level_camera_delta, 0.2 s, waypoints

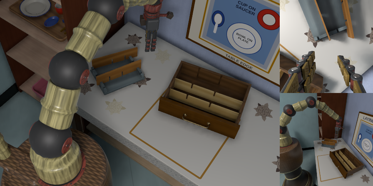R 80 1266 1203, -2 100 0, -17 0 99, 50. Base. Camera 1471, 2 81 59, 100 -3 0

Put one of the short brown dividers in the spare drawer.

R452499529501488499500 B500500500
